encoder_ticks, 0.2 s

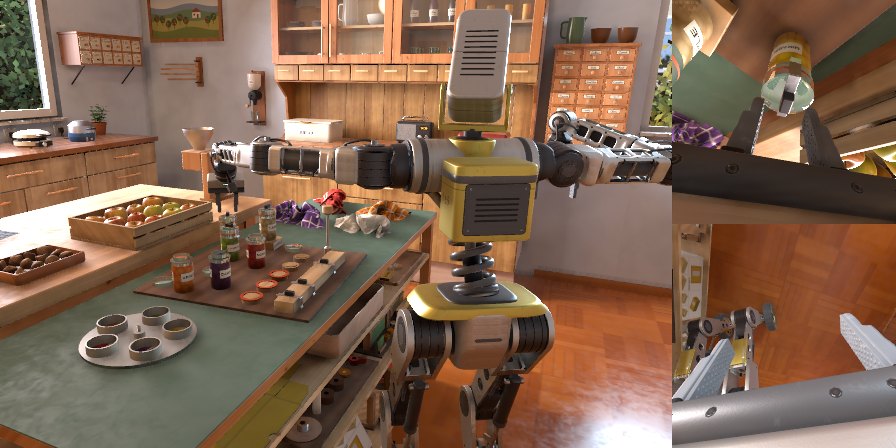R joints 9 87 10 128 -80 107 -140, 295 -360 228, 0 0 -100, 0 -100 0, 110. L joints 89 59 -96 35 103 -65 159, 556 606 141, 37 3 -93, -7 100 0, 40. Torso joints 405. Base. Camera -1090 438 555, 95 -11 -28, -11 -99 1
2149,3035,2167,3507,1134,3266,451,110,3064,2714,954,2448,3219,1308,3854,40,405,0,0,2048

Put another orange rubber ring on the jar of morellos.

2147,3030,2168,3509,1130,3269,452,110,3108,2776,924,2563,3206,1283,3867,66,406,0,0,2048
